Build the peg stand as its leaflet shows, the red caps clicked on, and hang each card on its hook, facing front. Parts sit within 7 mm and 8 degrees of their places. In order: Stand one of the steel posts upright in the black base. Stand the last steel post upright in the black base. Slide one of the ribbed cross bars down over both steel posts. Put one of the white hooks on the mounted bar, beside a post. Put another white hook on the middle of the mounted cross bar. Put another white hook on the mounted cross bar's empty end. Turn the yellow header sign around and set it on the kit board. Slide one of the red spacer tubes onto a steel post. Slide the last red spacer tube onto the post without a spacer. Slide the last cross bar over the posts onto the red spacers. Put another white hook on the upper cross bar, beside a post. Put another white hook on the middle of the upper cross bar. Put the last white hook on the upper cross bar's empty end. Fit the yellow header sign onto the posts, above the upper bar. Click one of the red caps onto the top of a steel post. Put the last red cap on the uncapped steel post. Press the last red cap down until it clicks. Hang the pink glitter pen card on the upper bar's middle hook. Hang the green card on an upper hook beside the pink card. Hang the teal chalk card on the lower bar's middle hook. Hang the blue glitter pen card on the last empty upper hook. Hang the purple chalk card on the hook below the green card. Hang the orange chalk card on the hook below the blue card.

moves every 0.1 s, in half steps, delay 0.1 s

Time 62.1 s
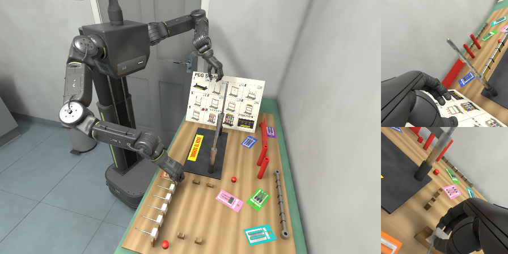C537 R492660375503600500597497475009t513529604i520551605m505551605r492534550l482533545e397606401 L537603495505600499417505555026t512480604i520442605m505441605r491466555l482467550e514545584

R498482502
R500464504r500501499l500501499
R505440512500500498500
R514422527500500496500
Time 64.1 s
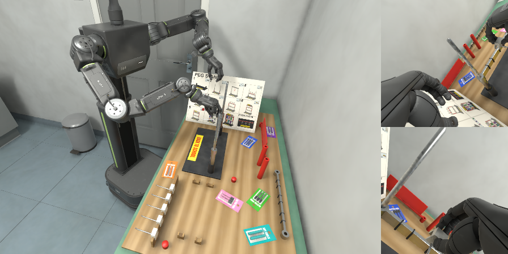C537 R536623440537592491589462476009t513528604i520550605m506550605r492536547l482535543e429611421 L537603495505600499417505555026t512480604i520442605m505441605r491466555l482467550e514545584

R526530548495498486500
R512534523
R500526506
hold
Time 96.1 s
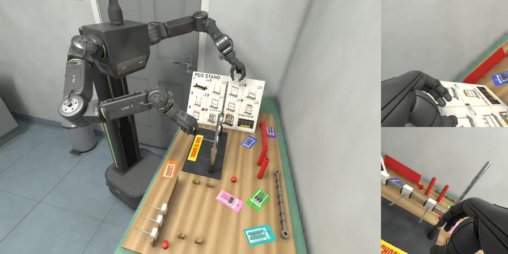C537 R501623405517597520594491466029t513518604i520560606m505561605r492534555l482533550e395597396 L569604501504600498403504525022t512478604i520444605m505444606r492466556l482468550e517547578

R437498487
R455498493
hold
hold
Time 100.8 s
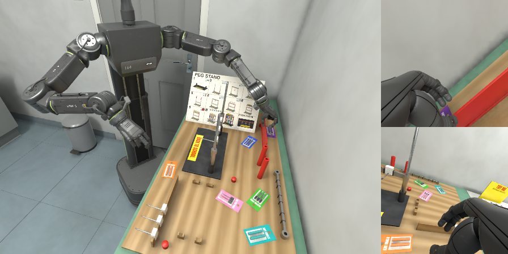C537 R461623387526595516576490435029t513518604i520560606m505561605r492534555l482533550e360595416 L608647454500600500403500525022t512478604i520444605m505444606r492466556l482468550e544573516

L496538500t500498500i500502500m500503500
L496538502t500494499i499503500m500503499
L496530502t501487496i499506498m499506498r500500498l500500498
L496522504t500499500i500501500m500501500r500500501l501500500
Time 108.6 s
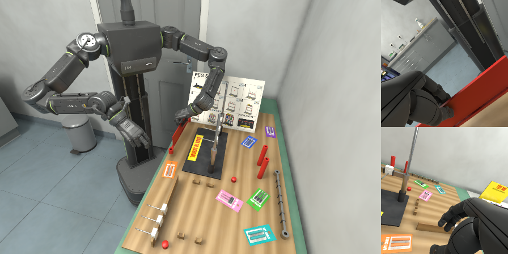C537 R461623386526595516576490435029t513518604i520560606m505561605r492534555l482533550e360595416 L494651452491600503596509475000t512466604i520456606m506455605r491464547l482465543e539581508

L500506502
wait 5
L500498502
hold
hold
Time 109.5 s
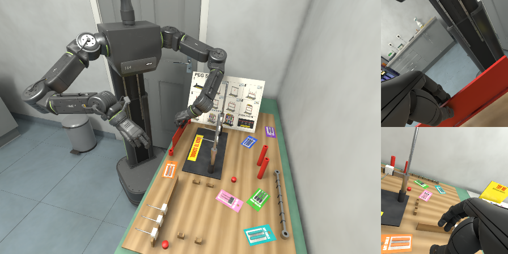C537 R461623386526595516576490435029t513518604i520560606m505561605r492534555l482533550e360595416 L495652452492600502597509475000t512466604i520456606m506455605r491464547l482465543e539581508

L500500502
L500504504500498500500
L500508504500496500500
L500510504498494500500
L502510504498494500500
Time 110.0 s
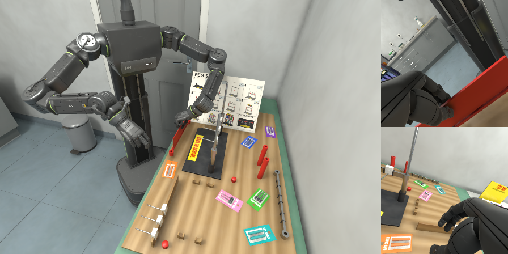C537 R461623386526595516576490435029t513518604i520560606m505561605r492534555l482533550e360595416 L495654452492600502597509477000t512466604i520456606m506455605r491464547l482465543e539582508

L500510504
L500510504500496500500
L500510504500494500500
hold
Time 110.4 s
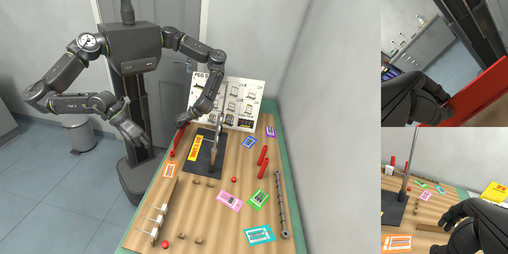C537 R461623386526595516576490435029t513518604i520560606m505561605r492534555l482533550e360595416 L495656453492600502598509480000t512466604i520456606m506455605r491464547l482465543e539583509

Lt505472485m498515491
L500498502500502500500
L500498502500502500500
hold
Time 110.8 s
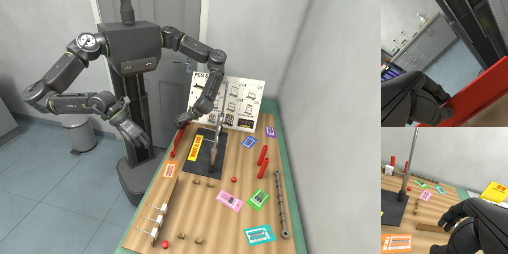C537 R461623386526595516576490435029t513518604i520560606m505561605r492534555l482533550e360595416 L495656453491600501598509480000t512466604i520456606m506455605r491464547l482465543e539583509

hold
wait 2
Lt503482493i498510496m498509495
Lt500497499i500502499m500502499
Lt500501500i500499500m500499500
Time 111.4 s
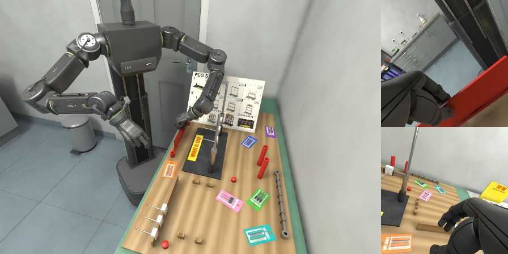C537 R461623386526595516576490435029t513518604i520560606m505561605r492534555l482533550e360595416 L495656453491600501598509480000t513466604i520456606m506455605r491464547l482465543e539583509

Lt500501500i500498500m501498500
Lt500501500i500498500m500498500
Lt500502500i500498500m500498500
Lt500507500i499493500m500494500r500501502l500500501
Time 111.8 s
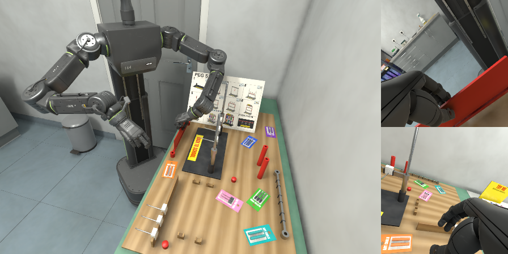C537 R461623386526595516576490435029t513518604i520560606m505561605r492534555l482533550e360595416 L495656453492600501598509480003t512469605i521453606m506452605r491464547l482465543e539583509

Lt500506500r501502503l500501502
Lm500497500r500502505l501502505
Lm499499500r500501503
hold
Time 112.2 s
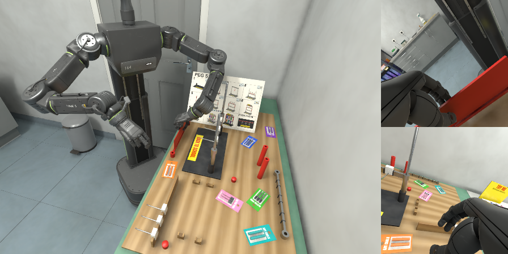C537 R461623386526595516576490435029t513518604i520560606m505561605r492534555l482533550e360595416 L495656453491600501598509480015t512474605i520447606m506447605r492466551l482467546e539583509

Lr500500502
R498496500500502498500t500496500i500504500m500504500 L500494502t500503500i500497500m500497500l500500502
R494486494504506494500t500495500i500505500m500505500 L500482502
R485482481505512490500 L502464502m500497500r500500502
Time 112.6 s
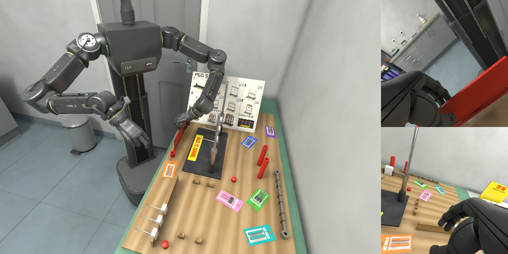C537 R461623386527595516575489435035t513515604i520563606m505564605r492534555l482533550e360595416 L495655453491600501598509480019t512477605i520444606m505445605r492466553l482467549e539583509

R473486464509520485500 L504444502l500500501
R466496446513526481500 L506430506498500500500
R459508431514530477500 L511418511496498496500r500500501e520454523
R456518421514532473500 L512414523494498494500e525448538
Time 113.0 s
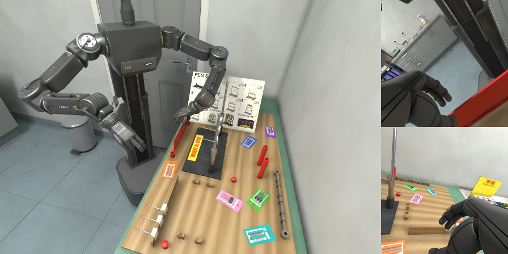C537 R456621378539590518564487424039t513513604i520565606m505566605r492534555l482533550e355594417 L496644453492600500598508480021t512477605i520443606m505443605r492466555l482467550e542577512

R454524417514534473500 L509416541496498496500e526450548
R456526419514532475500 L504424552500500500500e522460548
R462526429512528479500 L502430552504502504500e517466545
R469524440509524481500 L501438544506502506500
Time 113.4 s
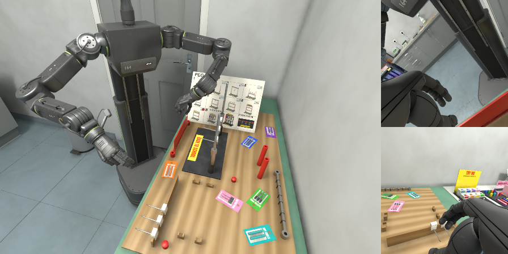C537 R450625364555582517547486413039t513513604i520565606m505566605r492534555l482533550e352595420 L497630460494600498598506481021t512477605i520443606m505443605r492466555l482467550e546569521

R479518456507518485500 L502450532
R484512471505514490500 L502464522
R491506485 L501478514
L499490508502500502500
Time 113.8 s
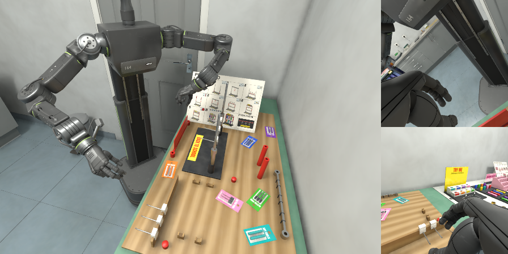C537 R447628357562577515538487409039t513513604i520565606m505566605r492534555l482533550e352597420 L498623464492600501598508480021t512477605i520443606m505443605r492466555l482467550e547566525

hold
hold
L500500502
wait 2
R500496504
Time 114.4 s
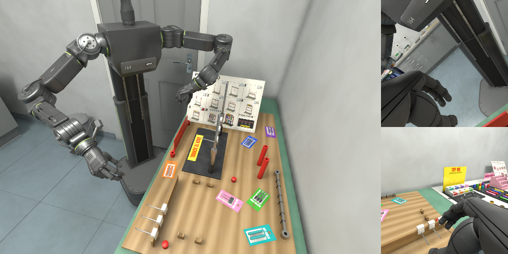C537 R447628357562577514538486408039t513513604i520565606m505566605r492534555l482533550e353597420 L498623465491600501598509480021t512477605i520443606m505443605r492466555l482467550e547566525

R502496506
hold
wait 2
R500498502
B500498503
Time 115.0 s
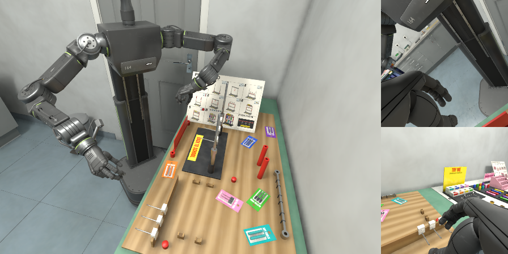C537 R447628357562577514538486408039t513513604i520565606m505566605r492534555l482533550e353597420 L498623465491600501598509480021t512477605i520443606m505443605r492466555l482467550e547566525

B500493509
B500487517
B500482524
B501476532
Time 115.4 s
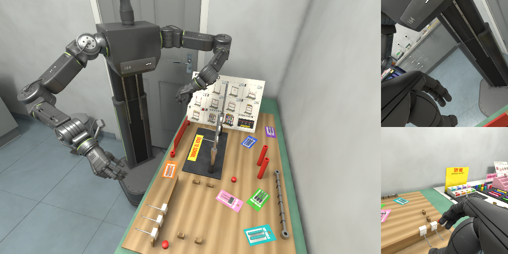C537 R450628357562577516540486410039t513513604i520565606m505566605r492534555l482533550e353597417 L497623465491600501598509483021t512477605i520443606m505443605r492466555l482467550e545566526

B501470539
B502465546
B502461552
B502456558
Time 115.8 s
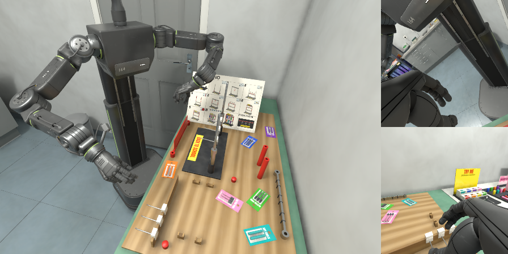C537 R460628353559577524552486416039t513513604i520565606m505566605r492534555l482533550e358597398 L493623467491600500600509496021t512477605i520443606m505443605r492466555l482467550e531566535

B502452564
B503449569
B504445573
B504442577
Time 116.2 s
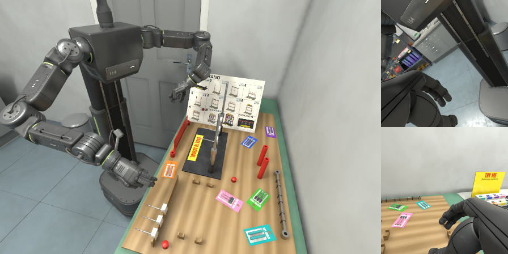C537 R475628351554577534565486425039t513513604i520565606m505566605r492534555l482533550e365597380 L488623469491600498599509513021t512477605i520443606m505443605r492466555l482467550e516566541

B505440580
B505439582
B505437584
B505436585
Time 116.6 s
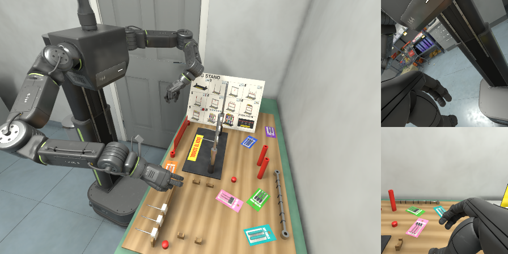C537 R495628351545577545581486443039t513513604i520565606m505566605r492534555l482533550e382597354 L481623469492600496593509536021t512477605i520443606m505443605r492466555l482467550e491566546

B505436585
B505437584
B505438583
B505439582
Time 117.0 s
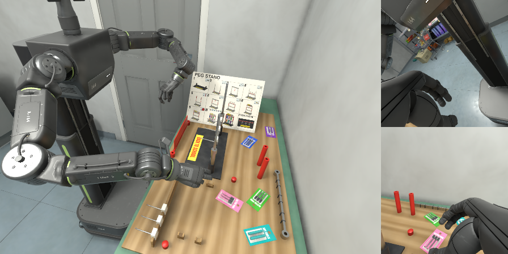C537 R519628358530577556594486468039t513513604i520565606m505566605r492534555l482533550e413597327 L472623467493600494579509560021t512477605i520443606m505443605r492466555l482467550e457566543

B504441579
B504443576
B503446572
B503450567
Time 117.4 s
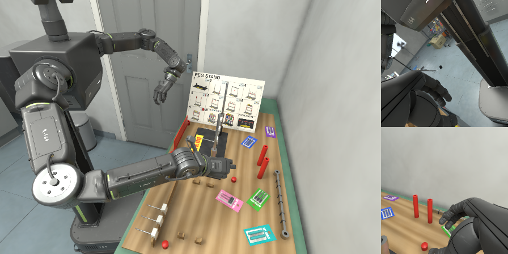C537 R537628369516577562599486491039t513513604i520565606m505566605r492534555l482533550e440597315 L466623464495600493563509577021t512477605i520443606m505443605r492466555l482467550e433566535

B503454561
B502458556
B502462551
B501467544
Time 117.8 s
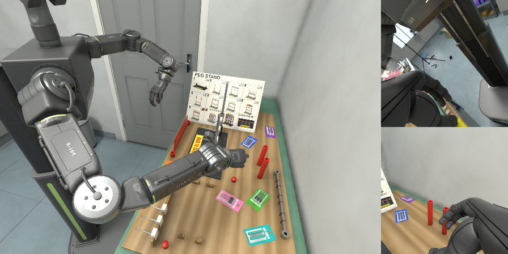C537 R549628380505577564599487508039t513513604i520565606m505566605r492534555l482533550e462597309 L462623461496600492548509587021t512477605i520443606m505443605r492466555l482467550e417566525

B501472537
B501478529
B501484522
B500490514
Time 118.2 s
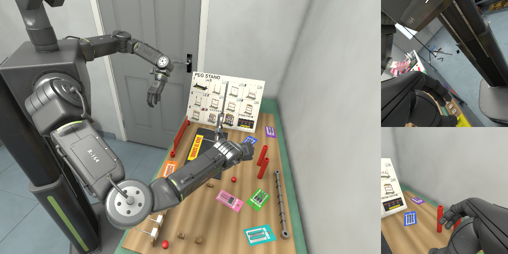C537 R554628387499577564597486519039t513513604i520565606m505566605r492534555l482533550e474597308 L459623458497600492539509592021t512477605i520443606m505443605r492466555l482467550e410566519

B500495507
hold
hold
hold
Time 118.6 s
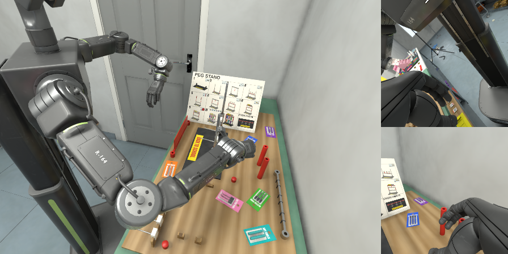C537 R555628389497577564597486520039t513513604i520565606m505566605r492534555l482533550e476597308 L459623458497600492537509592021t512477605i520443606m505443605r492466555l482467550e409566518

hold
R509504491504506502500
R525512482510512503500
R542522471516518505500
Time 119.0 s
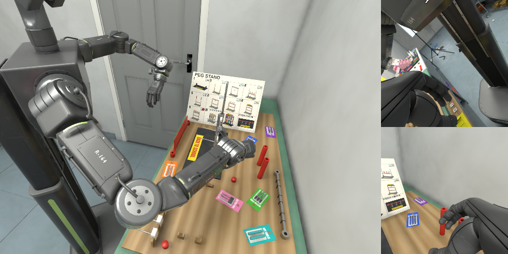C537 R556628388498576565597487519039t513513604i520565606m505566605r492534555l482533550e475598308 L459623458497600492537509592021t512477605i520443606m505443605r492466555l482467550e409566518

R557532462521524506500
R569540457525530508500
R575546456529534510500
R577550462529536510500
